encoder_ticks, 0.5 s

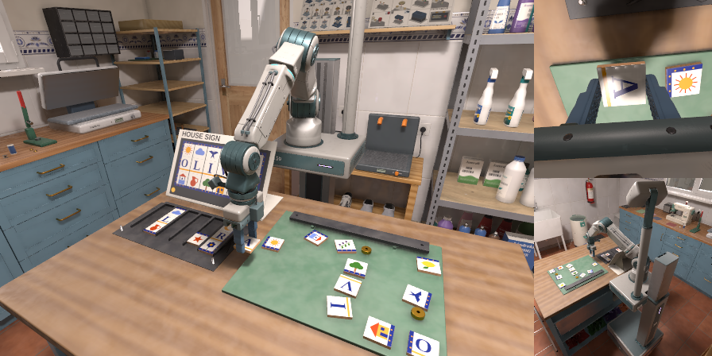R joints -20 53 -18 82 20 48 84, 657 86 76, 1 0 -100, -100 -1 -1, 49. Torso joints 603. Base. Camera 1148 423 531, -79 -44 -43, -47 88 -3
1825,2650,1839,2977,2273,2598,3007,49,603,0,0,2048

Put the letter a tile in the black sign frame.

1988,2702,1843,2863,2265,2656,2875,39,603,0,0,2048
